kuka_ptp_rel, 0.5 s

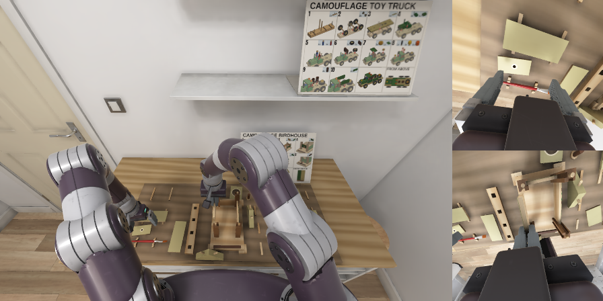R joints -35 41 1 101 0 36 35, 411 58 202, 1 0 -100, 1 -100 0, 7. L joints 34 44 18 105 14 16 -41, 366 378 84, 1 -7 -100, 12 -99 7, 94. Torso joints 783. Base. Camera 25 4 864, 73 1 -69, 2 -100 0

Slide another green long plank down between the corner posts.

R: GRIP(0.0)
L: PTP_REL {A1 1.86, A2 2.81, A3 -0.53, A4 -2.15, A5 -10.60, A6 -1.47, A7 8.99}
